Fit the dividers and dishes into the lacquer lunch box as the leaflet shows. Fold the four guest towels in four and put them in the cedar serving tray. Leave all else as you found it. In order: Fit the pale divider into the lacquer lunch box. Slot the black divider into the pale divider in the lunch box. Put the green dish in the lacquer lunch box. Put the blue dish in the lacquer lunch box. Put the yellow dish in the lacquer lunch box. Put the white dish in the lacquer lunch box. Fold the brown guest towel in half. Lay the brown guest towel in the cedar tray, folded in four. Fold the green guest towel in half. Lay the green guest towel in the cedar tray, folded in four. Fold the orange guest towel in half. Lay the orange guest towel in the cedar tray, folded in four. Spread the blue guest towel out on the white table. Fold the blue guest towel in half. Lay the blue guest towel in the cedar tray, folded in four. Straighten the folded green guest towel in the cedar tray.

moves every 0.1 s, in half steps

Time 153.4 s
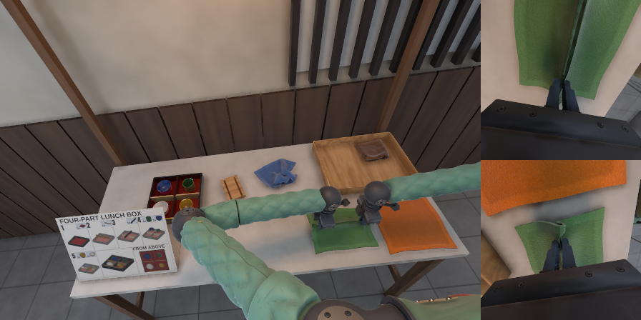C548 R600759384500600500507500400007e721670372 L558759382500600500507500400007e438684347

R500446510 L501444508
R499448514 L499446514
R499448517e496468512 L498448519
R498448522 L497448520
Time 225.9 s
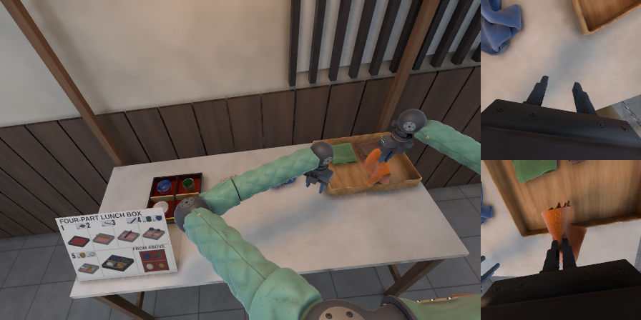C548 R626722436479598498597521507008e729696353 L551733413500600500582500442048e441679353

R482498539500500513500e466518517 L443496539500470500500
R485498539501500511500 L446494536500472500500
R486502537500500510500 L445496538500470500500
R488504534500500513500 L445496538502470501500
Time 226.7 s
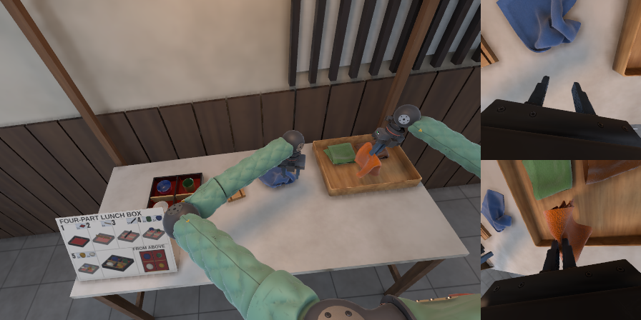C548 R622726449465594498593535506008e722700356 L529733431500600500598500482045e434677347

R503520505501500506500 L451506543502470501500
R508522503501500506500 L453506544500470500500
R510524500499500504500 L454506543500472500500
R508524499499500504500 L454506543502472501500
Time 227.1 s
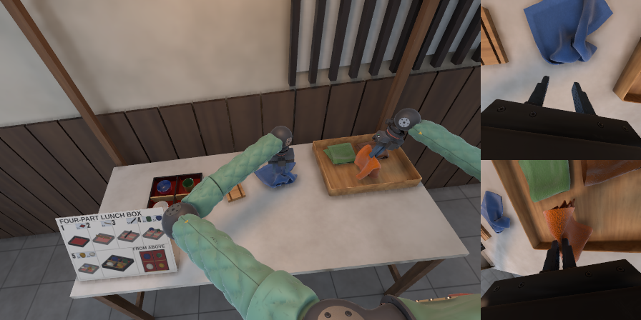C548 R624731450462593497592538506008e723702354 L518735441500600500600500504045e433676346

R508526499501500506500 L453508544502470501500
R511526499 L454508543500470500500
R508518499500500503500 L465504531500478500500
R504512498 L477502520502486501500
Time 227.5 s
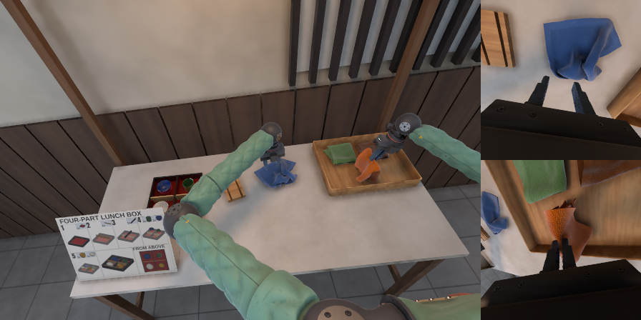C548 R625737450460592498591540507008e724704351 L510737449500600499598500522045e434677347

R502504497 L488500509
L497498500500498500500
hold
L501496498
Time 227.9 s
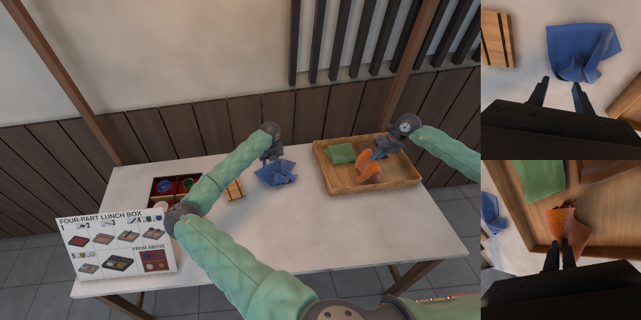C548 R626737450460592498591540506008e724704351 L509737450500600500597500524045e434677347

hold
hold
L502496497
R502496497
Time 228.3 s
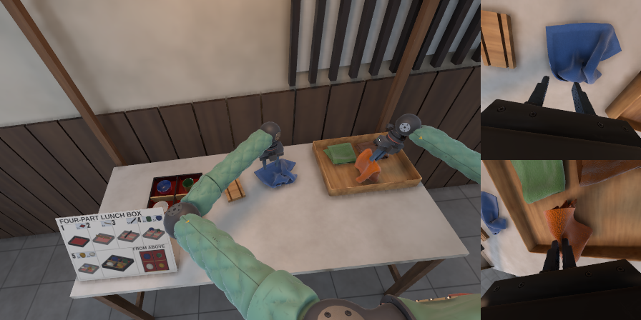C548 R626737450460592498591540506008e724704351 L509737450500600500597500524045e434677347

hold
hold
hold
hold
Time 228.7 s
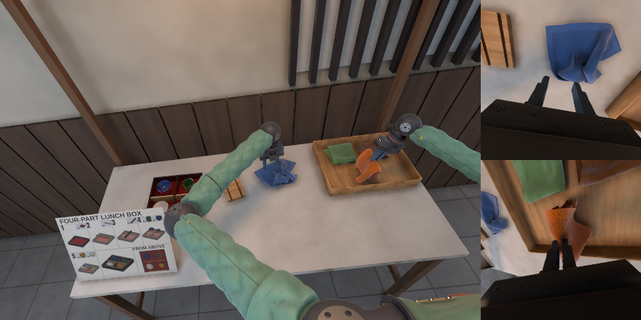C548 R626737450460592498591540506008e724704351 L509737450500600500597500524045e434677347

hold
hold
hold
hold
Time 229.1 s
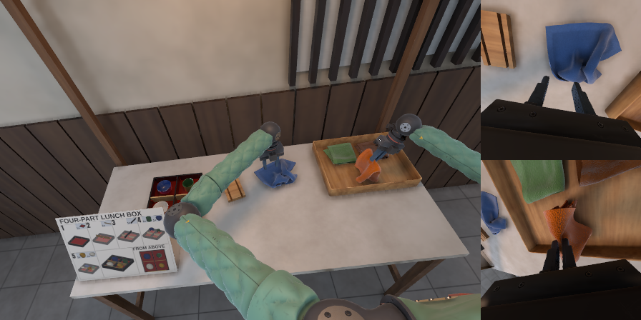C548 R626737450460592498591540506008e724704351 L509737450500600500597500524045e434677347

R507502498500500503500
R516506500
R526512500499500502500
R530514501
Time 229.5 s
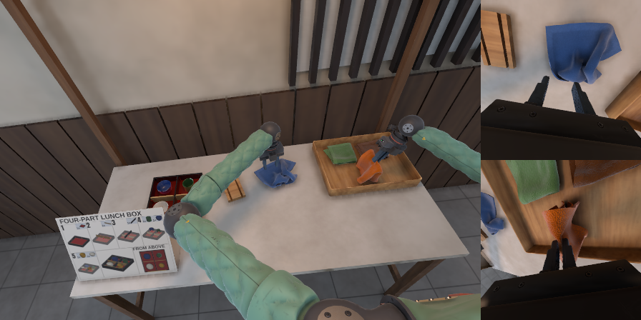C548 R630740450459591497591541506008e726704349 L509737450500600500597500524045e434677347

R534514502
R536512503e499508494
R537510501
R538510500
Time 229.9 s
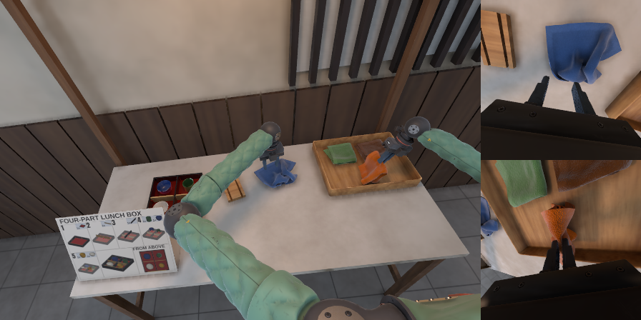C548 R637743451459591497591541506008e728705346 L509737450500600500597500524045e434677347

R540508501
R536510500
R533514500
R533518500
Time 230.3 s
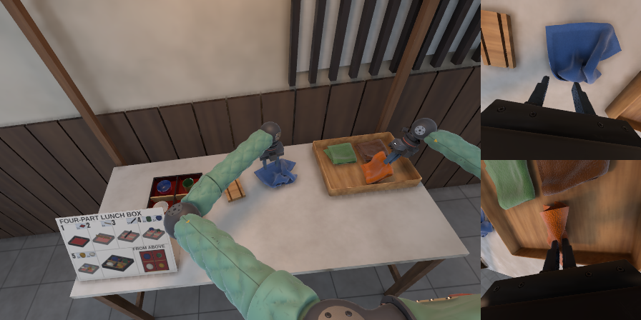C548 R645746452459591497591541506008e732704344 L509737450500600500597500524045e434677347

R533522500
R530524501
R528526499
R527526498
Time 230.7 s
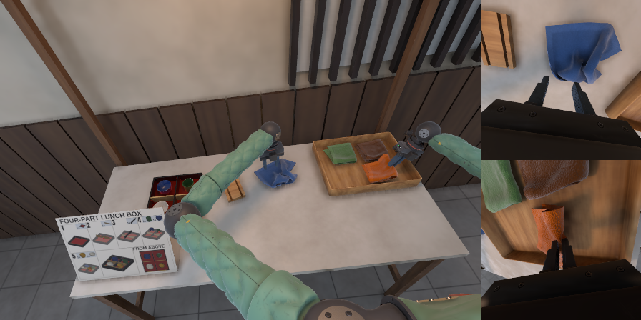C548 R652752452459591497591541506008e734704341 L509737450500600500597500524045e434677347

R526524500
R526524500
R526526500
R524528499
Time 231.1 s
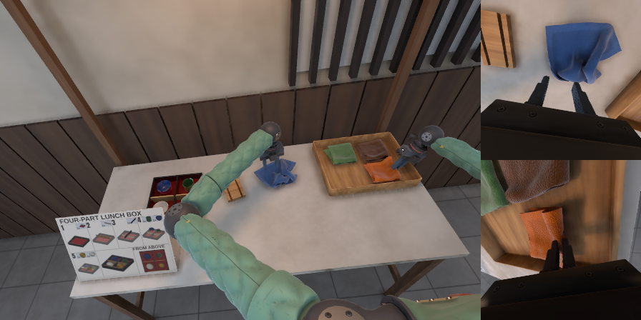C548 R657759452459591497591541506008e735705339 L509737450500600500597500524045e434677347

R518520499
R511512499
R506504499
hold
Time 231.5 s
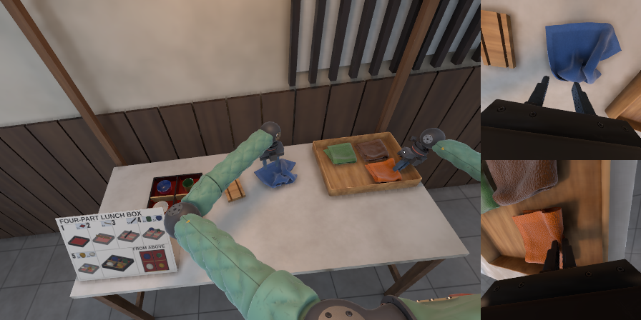C548 R660762452459591497591541506008e735705338 L509737450500600500597500524045e434677347

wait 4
R497494498
hold
hold
hold
R500496497500500500518
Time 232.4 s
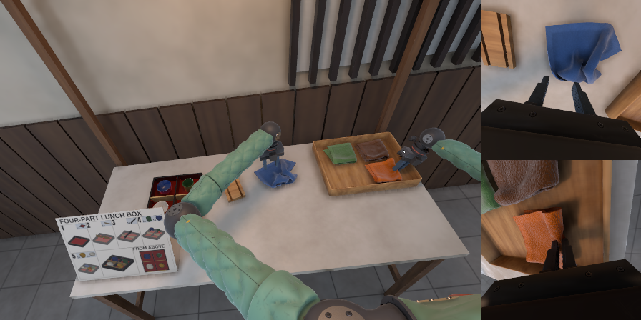C548 R659761452459591497591541506008e735705338 L509737450500600500597500524045e434677347

hold
hold
hold
hold
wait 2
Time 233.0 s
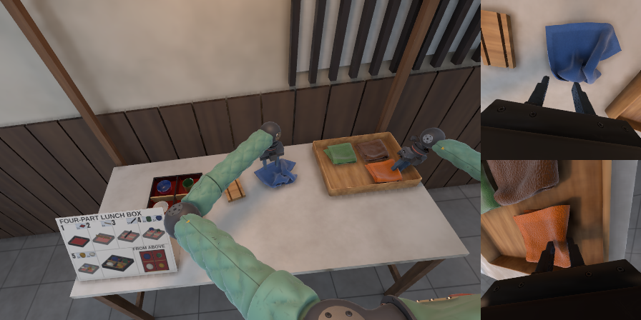C548 R659761452459591497591541506026e735705338 L509737450500600500597500524045e434677347

R513488500
R524474501501502498500
R524448501500504490500e500484513
R511428499499508482503
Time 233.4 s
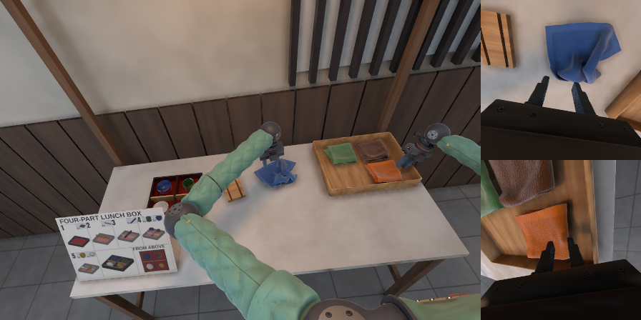C548 R664754453463593498593537504026e738703338 L510737450500600500597500524045e434677347

R488428499497514478500
R466438498497520478505
R441458497496526482500
R428472497496530486503
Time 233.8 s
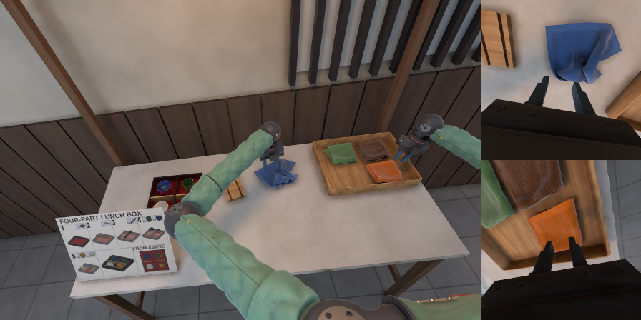C548 R655743453477597500597523488034e736698344 L509737450500600500597500524045e434677347

R421480497496532489500
R420480495497532488503e439520546
R420480495497532488500e433520546
R421480497497532488503e432516548
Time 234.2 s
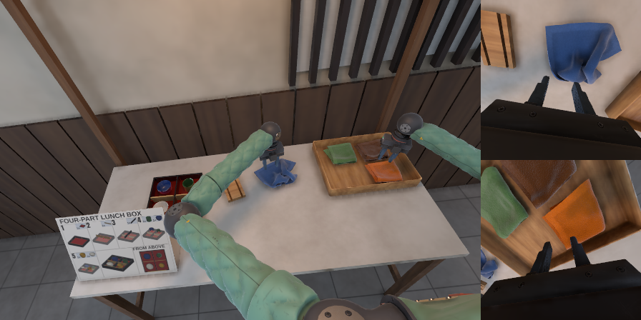C548 R638740453486599502592514464040e726701352 L509737450500600500597500524045e434677347

R421480497497534488500e428512550
R422484495496532489503e424514547
R420480495496532489500
R425482495497532488500
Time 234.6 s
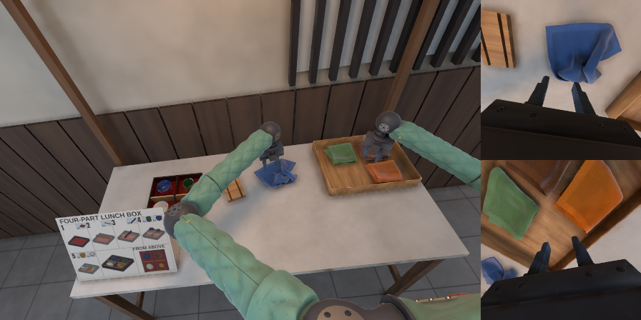C548 R621736452496600501582504442043e713704360 L509737450500600500597500524045e434677347

R441486494497524490500
R461488497498516493500e458492531
R484492498e478488521
R497496498500502500500
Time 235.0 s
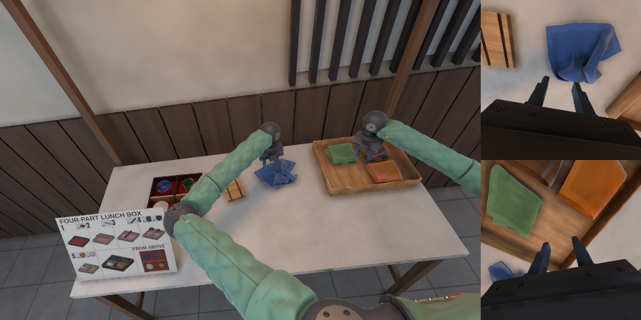C548 R614735452500600500575500434043e705702366 L509737450500600500597500524045e434677347

hold
hold
hold
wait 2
R504498498
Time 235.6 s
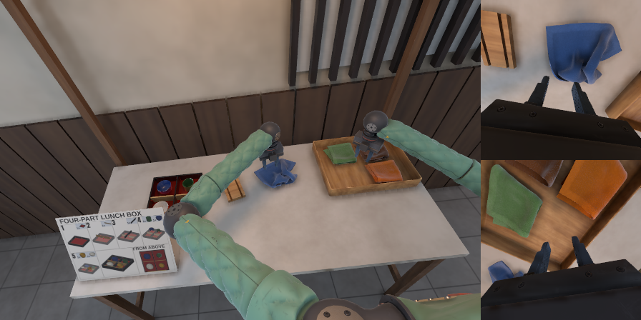C548 R614735452500600500575500434043e705702366 L509737450500600500597500524045e434677347

hold
hold
hold
R483498505 L499498502500498500500
